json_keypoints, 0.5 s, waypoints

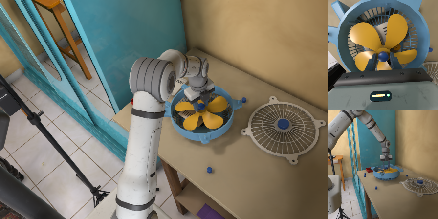R 586 211 100, 1 1 -100, 96 -26 1, 37. Camera 20 -334 1095, 36 51 -78, 68 -72 -16
{"arm": {"points": [584.4, 210.0, 220.2, 557.9, 218.5, 99.9, 613.3, 203.3, 100.4]}}

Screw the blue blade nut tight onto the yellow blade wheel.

{"arm": {"points": [584.9, 210.4, 220.0, 566.9, 189.8, 99.6, 605.3, 232.6, 100.3]}}
